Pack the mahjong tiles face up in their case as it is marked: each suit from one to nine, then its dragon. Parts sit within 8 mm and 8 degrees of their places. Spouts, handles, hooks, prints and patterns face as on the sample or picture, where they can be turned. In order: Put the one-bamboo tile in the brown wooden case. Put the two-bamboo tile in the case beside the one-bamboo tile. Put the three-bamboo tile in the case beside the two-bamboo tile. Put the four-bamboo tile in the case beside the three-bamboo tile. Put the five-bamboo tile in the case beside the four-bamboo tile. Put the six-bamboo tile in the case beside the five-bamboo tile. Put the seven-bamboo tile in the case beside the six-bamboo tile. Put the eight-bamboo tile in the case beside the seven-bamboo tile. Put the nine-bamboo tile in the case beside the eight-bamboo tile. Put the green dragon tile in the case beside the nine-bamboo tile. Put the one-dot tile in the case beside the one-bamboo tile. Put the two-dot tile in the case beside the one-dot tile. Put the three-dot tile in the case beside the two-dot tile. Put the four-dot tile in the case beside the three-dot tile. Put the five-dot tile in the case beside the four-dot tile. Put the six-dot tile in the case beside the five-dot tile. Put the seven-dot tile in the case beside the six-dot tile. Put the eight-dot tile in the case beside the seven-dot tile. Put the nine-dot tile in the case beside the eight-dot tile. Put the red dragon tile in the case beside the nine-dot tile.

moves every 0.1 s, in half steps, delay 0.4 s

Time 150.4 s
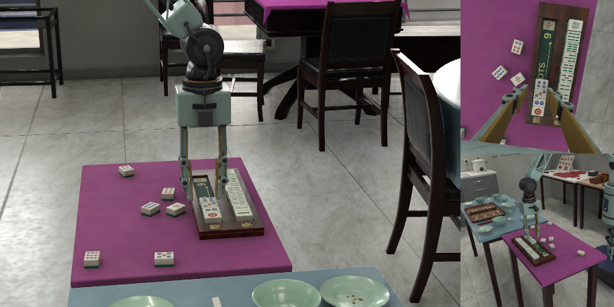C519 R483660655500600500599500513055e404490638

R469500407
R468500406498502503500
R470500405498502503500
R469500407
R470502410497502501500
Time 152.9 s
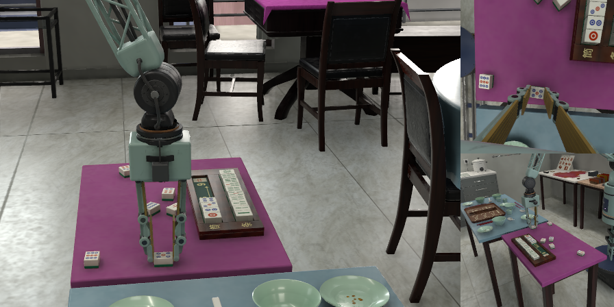C519 R465669598500600500600500508037e404483601

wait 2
R500488500
R500474500
R501460505
R503454514
R508458533
R516468556500498500500
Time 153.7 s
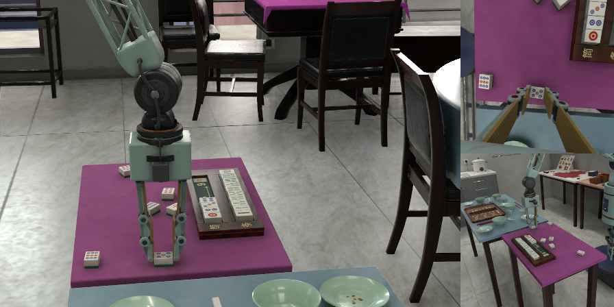C519 R465668599500600500600500508037e403483601

R523486579
R526494593500498500500
R527500600500498500500
R528502601
R528500601503496499500
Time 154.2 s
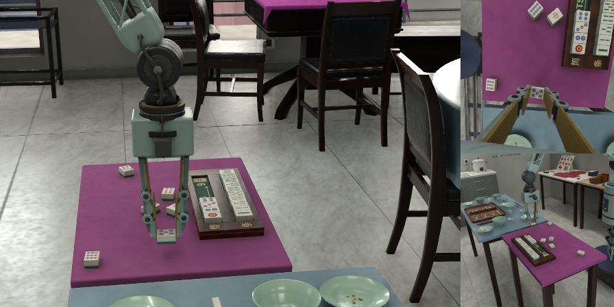C519 R467658605500600500600500508037e399476605

R528500601
R528500601
R528502601502498497500
R528502601502496497500
R528498598
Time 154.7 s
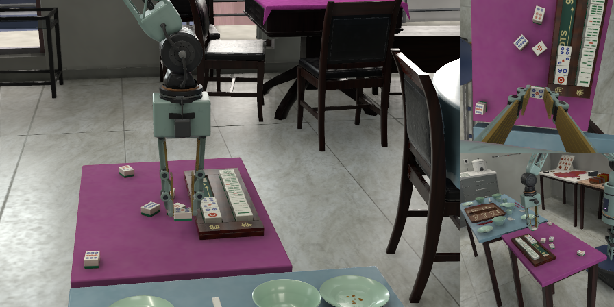C519 R474657631499600499599501511037e401481623

R524500589503498499500
R520504575
R516506551504498498500
R507508527
R504506509
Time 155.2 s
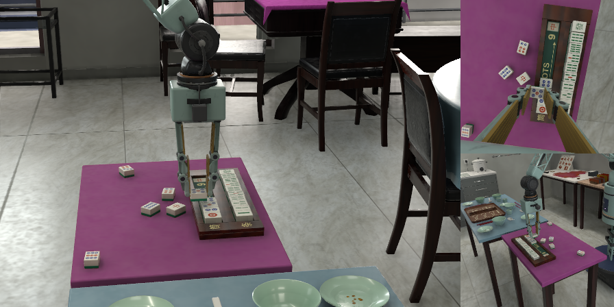C519 R482657659500600499599501513037e402488640

hold
R501500498
hold
hold
R500508500
